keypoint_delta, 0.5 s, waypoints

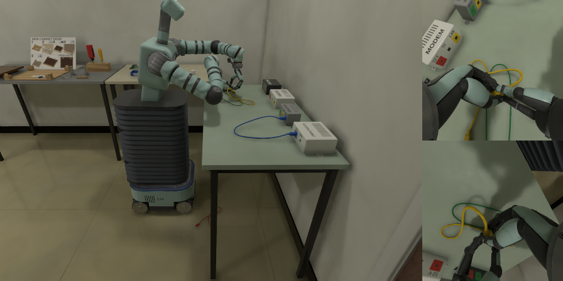R 119 456 1450, 90 42 10, -43 87 24, 10, tips 13 26 105, 20 49 105, 6 48 105. L 132 449 1457, -55 84 1, -76 -50 42, 13, tips 13 -26 105, 20 -52 106, 5 -51 105. Base. Camera 1343, 0 50 87, 100 0 0

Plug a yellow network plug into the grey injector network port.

R500500500495509502504492498t502517494i498493498m499492497 L500500500490493506510507494t500507500i500493500m500493500 B500500500
